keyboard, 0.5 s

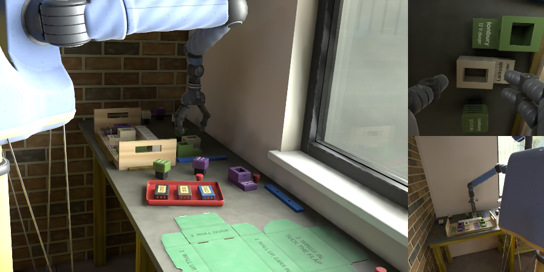R -22 560 2025, -1 100 0, -90 -1 -44, 84, tips 0 -54 177, 15 52 178, -15 52 178. Base. Camera 1518, 2 28 96, 100 -6 0

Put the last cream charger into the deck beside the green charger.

> d1 f37 w1 q1 l1
